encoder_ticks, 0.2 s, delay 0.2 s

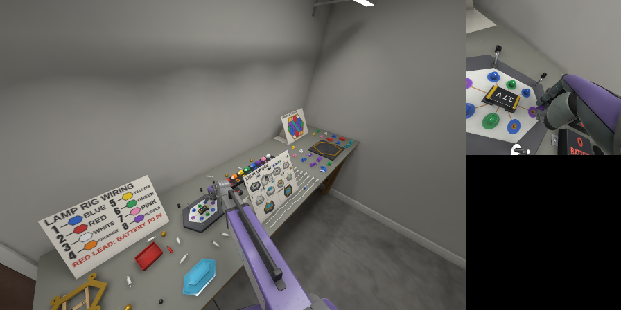R joints -9 82 69 10 -45 -16, 688 141 926, 1 0 -100, 94 35 1, 6, tips 15 37 122, 23 57 122, 6 60 123, -8 29 64, -18 31 57. Torso joints 706. Base. Camera 42 153 1703, 80 -17 -57, -21 -98 0
1944,2978,69,2159,1533,1869,6,15,37,122,23,57,122,6,60,123,-8,29,64,-18,31,57,706,0,0,2048

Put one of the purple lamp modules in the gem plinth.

1941,2963,73,2153,1540,1873,0,15,45,119,23,55,122,6,55,122,-8,29,64,-16,31,58,706,0,0,2048
